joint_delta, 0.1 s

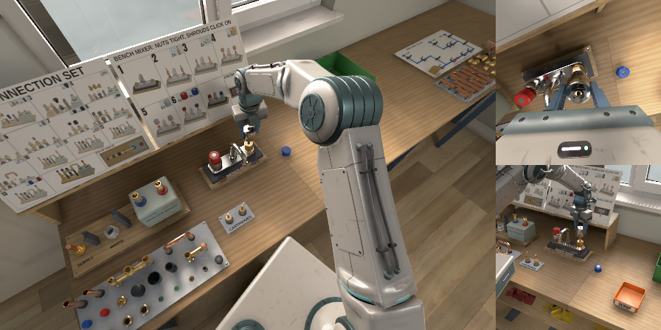R joints -51 54 15 71 -14 57 8, 386 548 163, 0 1 -100, 86 -51 0, 46. Torso joints 588. Base. Head 41 58. Camera -25 195 797, 40 35 -85, 66 -75 0

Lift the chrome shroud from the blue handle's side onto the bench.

R504468487561513469552490 B500500500 E500500
